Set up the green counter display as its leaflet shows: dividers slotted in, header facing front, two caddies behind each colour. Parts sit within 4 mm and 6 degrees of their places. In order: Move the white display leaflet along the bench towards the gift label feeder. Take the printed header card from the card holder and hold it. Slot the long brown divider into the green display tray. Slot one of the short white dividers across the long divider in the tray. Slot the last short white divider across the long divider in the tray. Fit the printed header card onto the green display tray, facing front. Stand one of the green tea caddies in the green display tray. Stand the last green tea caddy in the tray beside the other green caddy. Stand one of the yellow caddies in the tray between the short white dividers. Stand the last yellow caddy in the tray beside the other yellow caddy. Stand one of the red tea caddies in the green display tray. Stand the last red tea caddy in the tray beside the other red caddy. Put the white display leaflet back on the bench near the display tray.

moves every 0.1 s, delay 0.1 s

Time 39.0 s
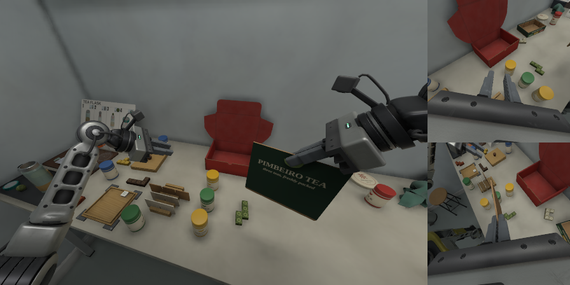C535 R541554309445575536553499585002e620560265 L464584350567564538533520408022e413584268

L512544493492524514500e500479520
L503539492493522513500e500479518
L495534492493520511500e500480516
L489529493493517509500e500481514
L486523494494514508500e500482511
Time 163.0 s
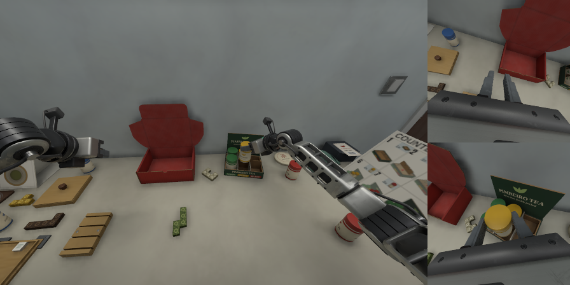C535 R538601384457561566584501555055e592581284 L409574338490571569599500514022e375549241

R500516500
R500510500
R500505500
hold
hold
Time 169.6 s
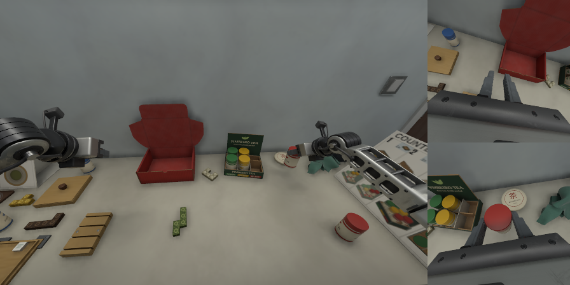C535 R589600377486571569598500521055e613571269 L409574338490571570599500514022e375549241

R452484507501487500500
R450488508501488501500
R449492508500488501500
R451496508500488500500
R456499507500489500500e477506519
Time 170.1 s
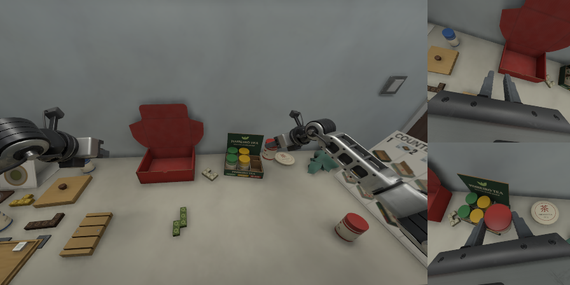C535 R559593382468571563589500546055e602572282 L409574338490571569599500514022e375549241

R467501505500492500500
R480502503500495500500
R491501501
hold
hold
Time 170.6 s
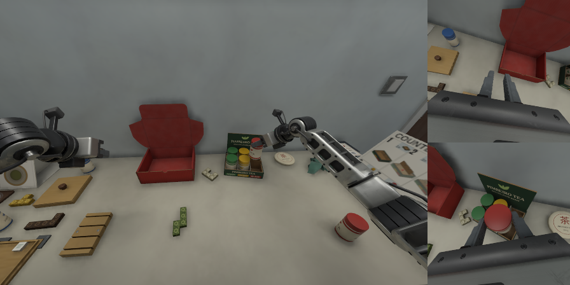C535 R549594383463571560585500553055e596574286 L409574338490571570599500514022e375549241

hold
R503500505
R505500512
R508500521
R511503527
R510509526
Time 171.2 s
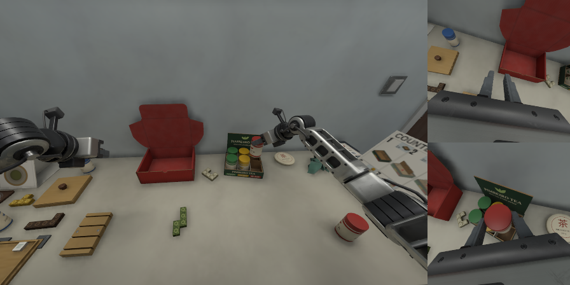C535 R552594390462571559585500553055e592571291 L409574338490571570599500514022e375549241

R508516520
R506521512501500500500
R503523505
R501521501
R500516500
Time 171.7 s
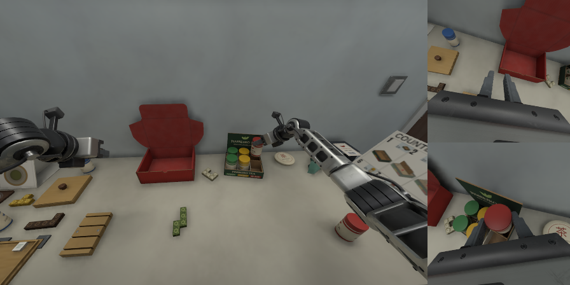C535 R555603398462571560585500553055e587572294 L409574338490571570599500514022e375549241

R500510499
R500506499
R500502500
hold
hold
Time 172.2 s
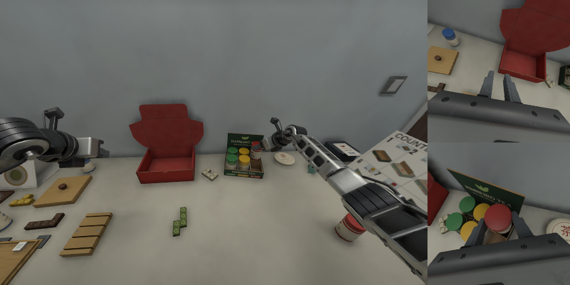C535 R555608398462571560585500553055e586573294 L409574338490571570599500514022e375549241

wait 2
R500503500
R500508500
R500516500
R500520500
R500521499
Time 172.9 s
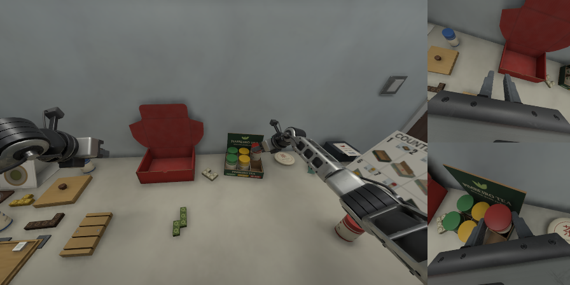C535 R555612398462571560585500553055e585574293 L409574338490571570599500514022e375549241

R500518499
R500513500
R500507501500500500510
R500502500500500500505
hold
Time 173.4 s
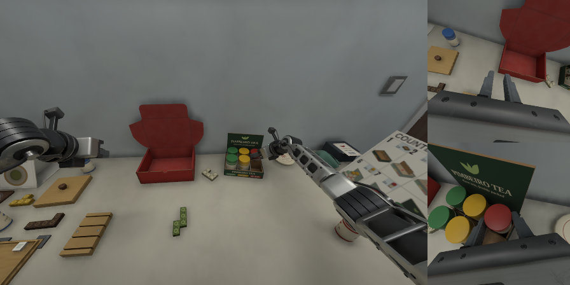C535 R555621398462571560585500553065e583576293 L409574338490571570599500514022e375549241

hold
hold
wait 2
R500496500
R501490499
R505485497
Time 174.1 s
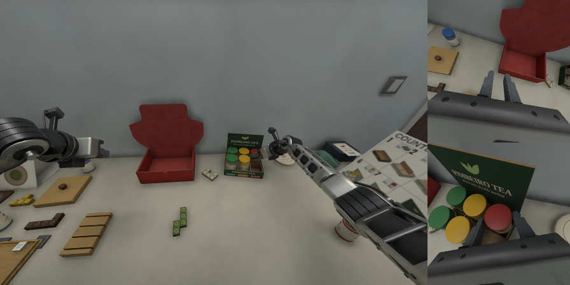C535 R555620398462571560585500553060e583576293 L409574338490571570599500514022e375549241

R512483494
R524485487
R534489481501501501500
R540493477e529504474
R542494476501501501500
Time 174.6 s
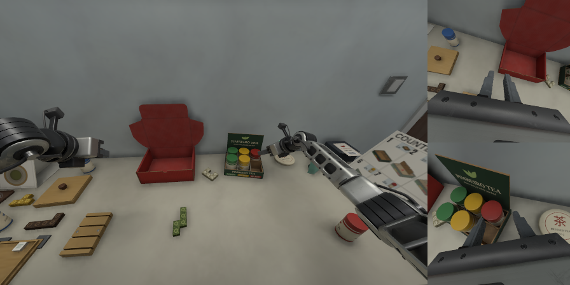C535 R567612391463570561585500552060e597576284 L409574338490571570599500514022e375549241

R543494475
R543493474501501500518
R542492473501502501500
R541491472501502501500
R540490470501502501500
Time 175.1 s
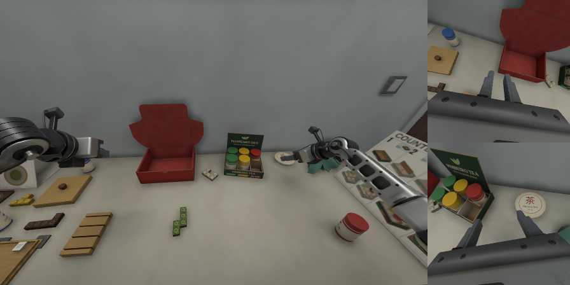C535 R588608378463569563586500550078e610573271 L409574338490571570599500514022e375549241

R538489469501502501500
R534489467501502501500e521484465
R530490465501502501500e517485463
R525492464501502500500e510495463
R521493463501502500500e503505462
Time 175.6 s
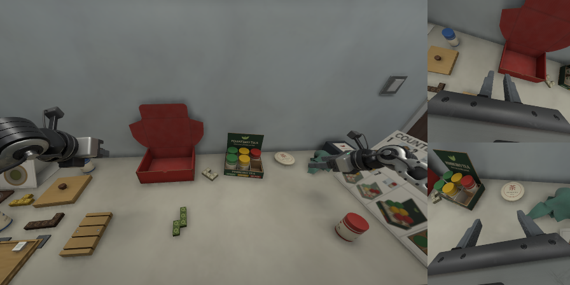C535 R610601359465566566588500547078e623565248 L409574338490571570599500514022e375549241

R517497459501502501500
R514500454501502501500
R511504451501502501500
R508508450501503501500
R504512450501503501500
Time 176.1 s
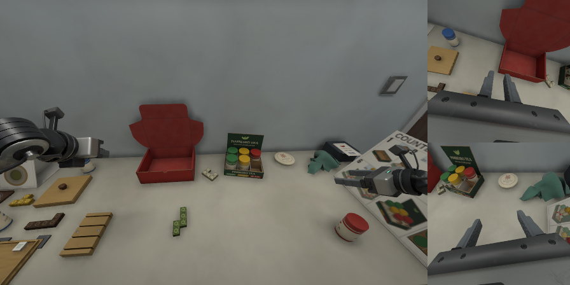C535 R618600337466564569590500544078e621570229 L409574338490571570599500514022e375549241

R500515450501502501500
R499517452
R498518456501501501500
R498515465
R498510476500501500500
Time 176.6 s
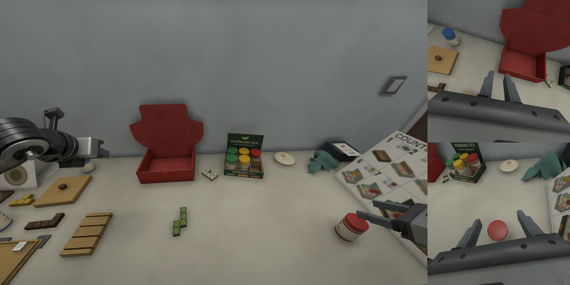C535 R618607311468562572591500540078e608578205 L409574338490571570599500514022e375549241

R499506488
R500503496
hold
hold
R499501501
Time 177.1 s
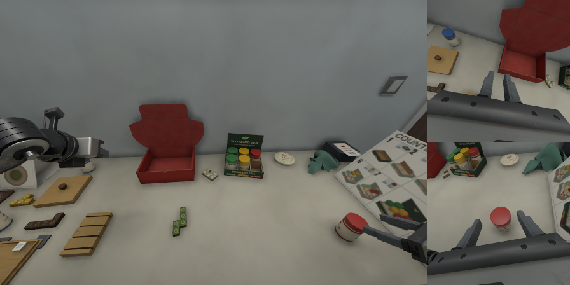C535 R618610304469562572592500540078e603579200 L409574338490571570599500514022e375549241

R499503502
R499507504
R498513507
R497518509
R497519509
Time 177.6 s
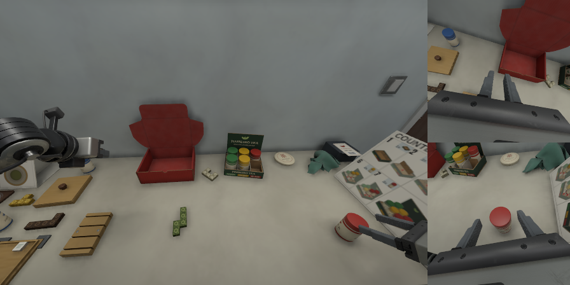C535 R617614307469562572592500540078e603581202 L409574338490571570599500514022e375549241

R497517508
R498512505
R500507502
R500504500
hold
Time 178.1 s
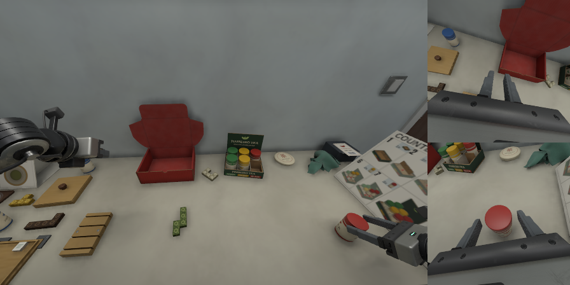C535 R616621309469562572592500540078e603583204 L409574338490571570599500514022e375549241

hold
R500499500500500500473
hold
hold
hold
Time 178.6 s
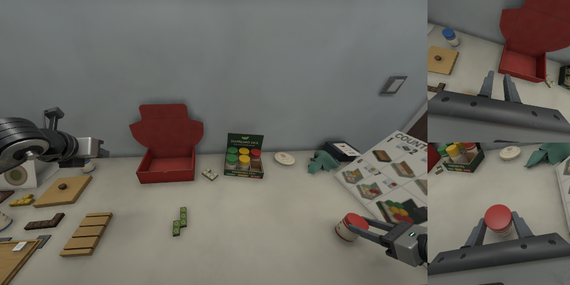C535 R616621309469562572592500540055e603583204 L409574338490571570599500514022e375549241

hold
R500500500500500500495
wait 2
R500494500
R500486500
R499476501
R497468504
R490467512
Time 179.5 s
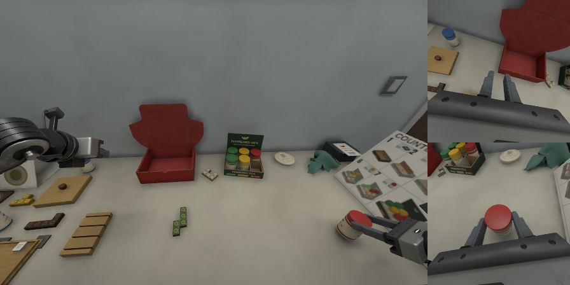C535 R616614310469562572592500540055e605580204 L409574338490571570599500514022e375549241

R482471521500499500500
R475476530500498500500
R469480535
R466482537501498500500
R465483536501498500500
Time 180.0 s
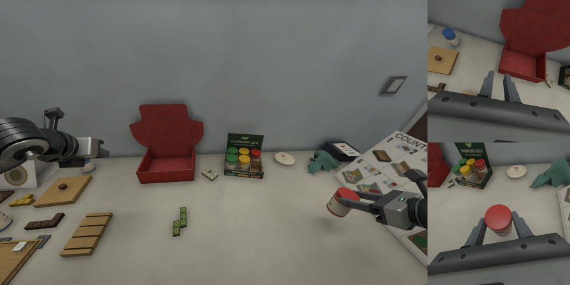C535 R603600324468562571591500542055e615576216 L409574338490571569599500514022e375549241

R465484536500498500500
R463486535500497501500
R461488535501497501500
R460490534501497500500
R461493531500497500500e505488544
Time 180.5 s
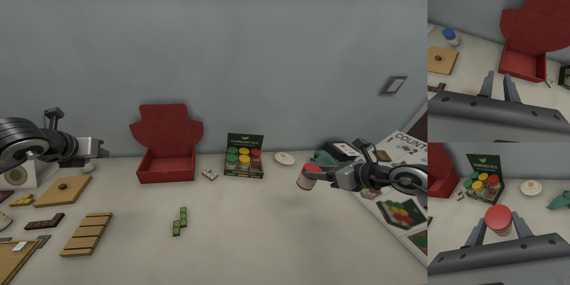C535 R582592344464562570589500546055e623568240 L409574338490571569599500515022e375549241

R463496528500497500500
R462499528500497501500
R459502529500497501500
R457504529500496500500
R458505528500496500500
